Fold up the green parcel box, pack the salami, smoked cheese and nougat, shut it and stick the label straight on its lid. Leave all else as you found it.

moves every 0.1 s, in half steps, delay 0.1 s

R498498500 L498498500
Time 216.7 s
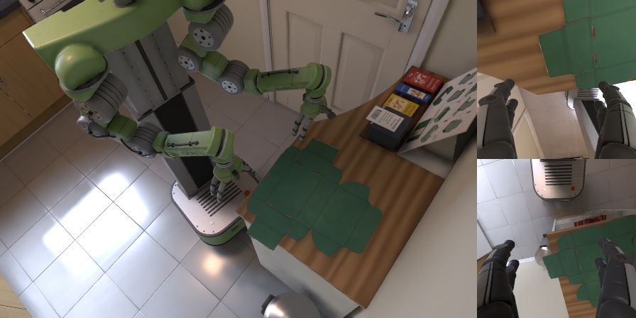C559 R460750374500600500577500564126t518426647i518574647m482574647r482426647e393715400 L533761436500600500423500436126t518574647i518426647m482426647r482574647e464719465

B496497506
B487488519
B475477536
B467469548
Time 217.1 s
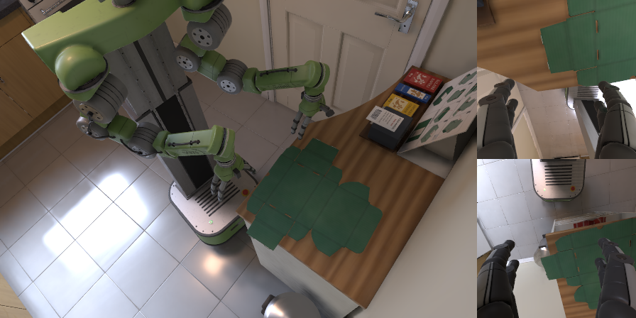C559 R460750377499600500575500566126t518426647i518574647m482574647r482426647e391715400 L530761441499600500425499434126t518574647i518426647m482426647r482574647e461719466

B464466552
B468470547
R502502498 B477479533
B490491515
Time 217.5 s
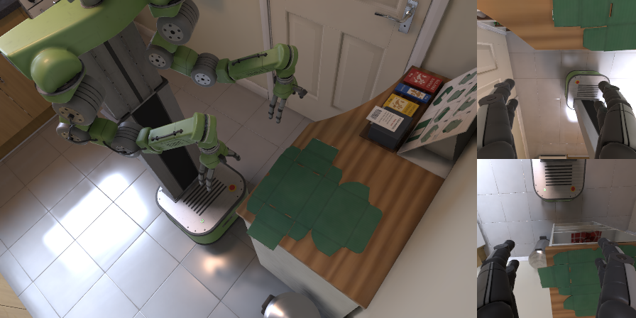C559 R447749388501600500565500576126t518426647i518574647m482574647r482426647e379715401 L508759462501600500435500424126t518574647i518426647m482426647r482574647e439719477

hold
hold
hold
hold
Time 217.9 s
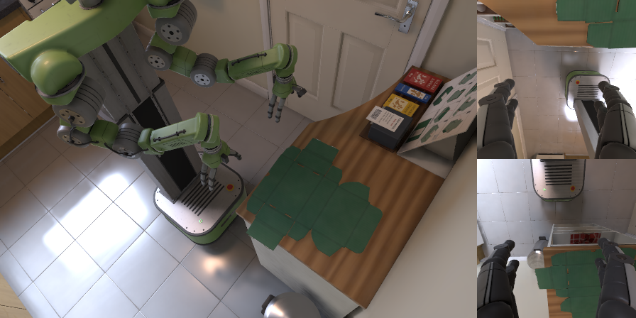C559 R450750388499600500564500577126t518426647i518574647m482574647r482426647e378715401 L510761462499600500436500423126t518574647i518426647m482426647r482574647e436719478

hold
hold
R498500498
hold
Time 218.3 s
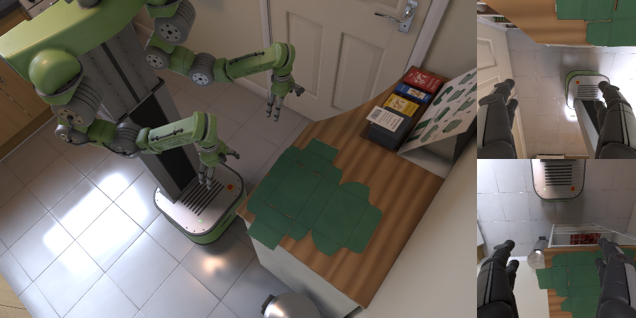C559 R448750388500600500564500577126t518426647i518574647m482574647r482426647e378715401 L507760463500600500436500423126t518574647i518426647m482426647r482574647e436719478

hold
hold
Rt500498499i500502499m500502499r500498499
Rt500491495i500509495m500509495r500491495
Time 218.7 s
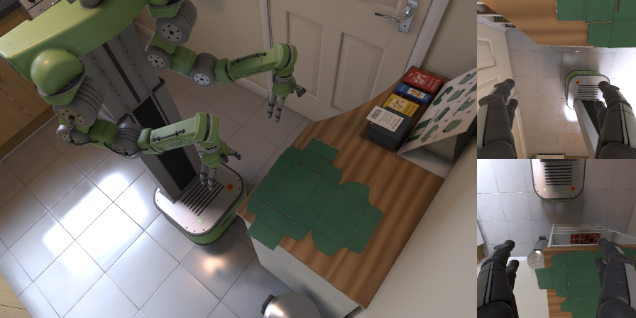C559 R449750388500600500564500577126t518426647i518574647m482574647r482426647e378715401 L509761463500600500436500423126t518574647i518426647m482426647r482574647e436719478

Rt500482488i500519489m500519489r500481489
Rt500476483i500525484m500525484r500475484
Rt500480485i500521486m500521486r500479486
Rt500489490
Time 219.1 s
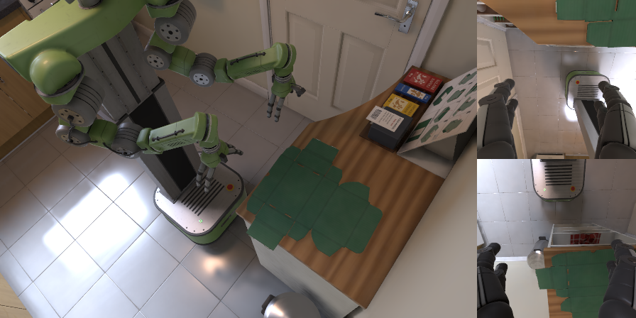C559 R449750388500600500564500577126t518405633i518593635m482593635r482407635e378715401 L508761463500600500436500423126t518574647i518426647m482426647r482574647e436719478

Rt500497496
Ri500502498m500502498r500498498
hold
hold
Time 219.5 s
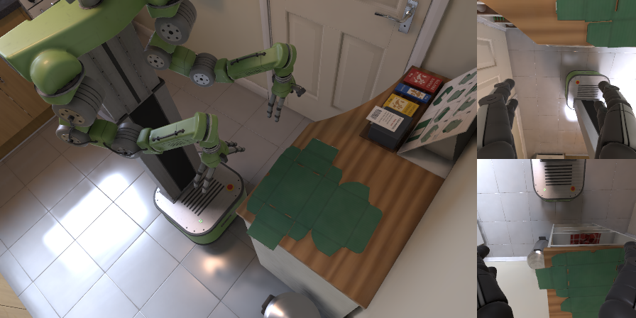C559 R449750388500600500564500577126t518400627i518602629m482602629r482398629e378715401 L508761463500600500436500423126t518574647i518426647m482426647r482574647e436719478

L498500498498502500500
L498502494496504500500
L498504488494506498500
L498506482492510498500
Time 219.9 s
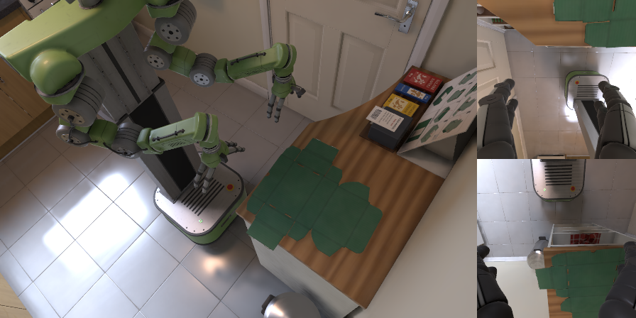C559 R449750388500600500564500577126t518400627i518601629m482601629r482399629e378715401 L508761462500600498435499424126t518574647i518426647m482426647r482574647e436719478

L498508478490514498500
L501508474488516496500e498504500
L501508468486518496500e496502500
L501510464484520494500e494506500
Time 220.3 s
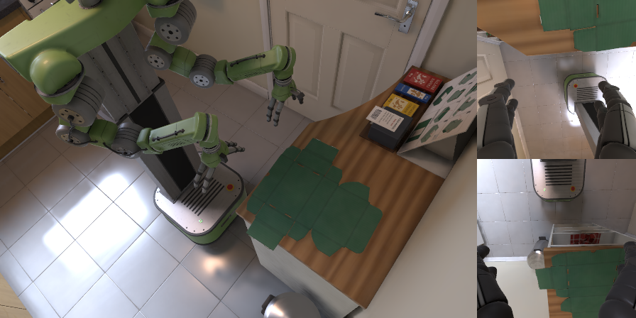C559 R449750388500600500564500577126t518400627i518601629m482601629r482399629e378715401 L509763456501600491427495432126t518574647i518426647m482426647r482574647e435721478

L503512460482524492500e494508502
L503510456478526490500
L503508452476528488500
L505508450476528486500e492514502
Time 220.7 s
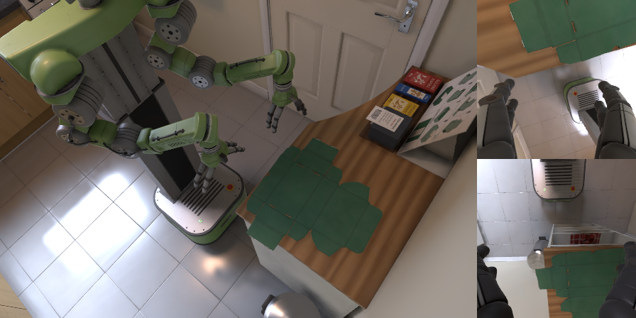C559 R449750388500600500564500577126t518400627i518601629m482601629r482399629e378715401 L510765447504597477416491447126t518574647i518426647m482426647r482574647e434722478

L507506448476530482500e490508502
L509504448476532478500e488510502
L511502446475532473500
L513498444475532469500
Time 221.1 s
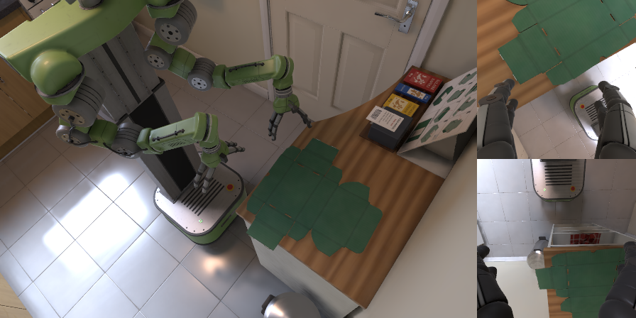C559 R449750388500600500564500577126t518400627i518601629m482601629r482399629e378715401 L512767435510591459405497469126t518574647i518426647m482426647r482574647e432725478

L515494446475532466500e484514504
L517492448475530462500e482512504
L519488450477528456500
L521484454479526452500
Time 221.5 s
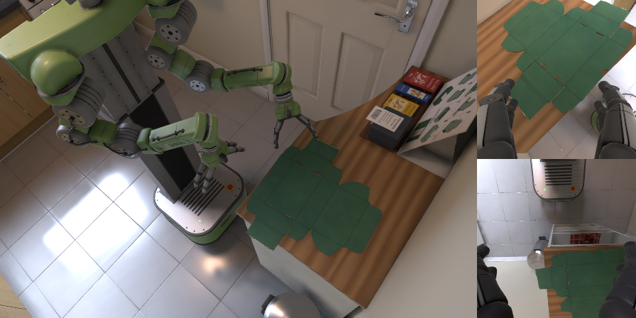C559 R449750388500600500564500577126t518400627i518601629m482601629r482399629e378715401 L516765423520578441402518490126t518574647i518426647m482426647r482574647e430728479

L523478458481524448500e480514506
L525478466483520444500
L529476475487516440500
L530472481489512438500
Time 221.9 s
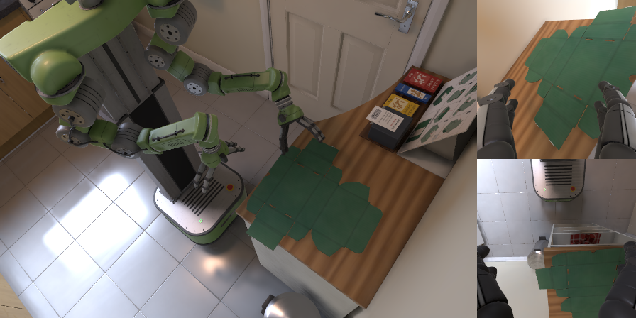C559 R449750388500600500564500577126t518400627i518601629m482601629r482399629e378715401 L522761414536559427415553502126t518574647i518426647m482426647r482574647e426732480

L530470489493508436500e478512506
L532468497499502434500
L532464505501494432500
L532458513503486432500e474514507
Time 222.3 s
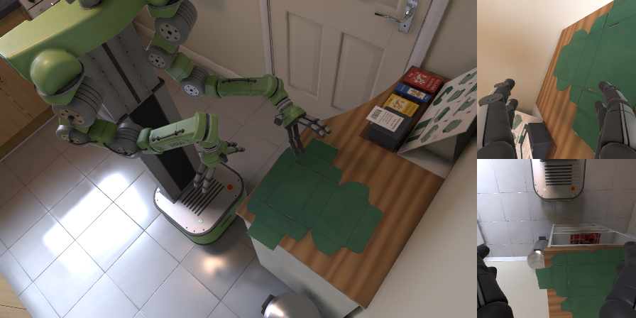C559 R449750388500600500564500577126t518400627i518601629m482601629r482399629e378715401 L530754412554536424449586504126t518574647i518426647m482426647r482574647e422735481

L532448519503478436500e476506510
L530440521499472442500e480506510
L524432518489466454500e486506510
L516426516479464468500e492502510
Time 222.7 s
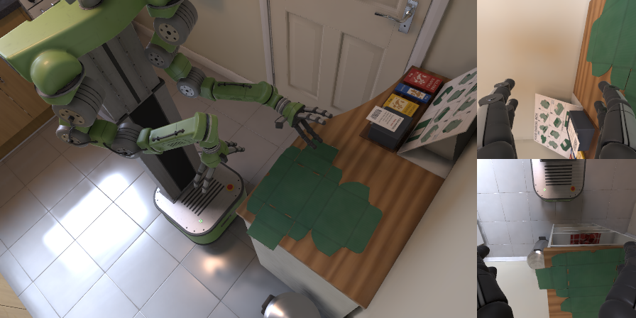C559 R449750388500600500564500577126t518400627i518601629m482601629r482399629e378715401 L538742416576507435491600500126t518574647i518426647m482426647r482574647e418738483

L506424510466466481500
L498428506452468495500
L492436502442472505500e508490506
L490450502436474515500e512492502
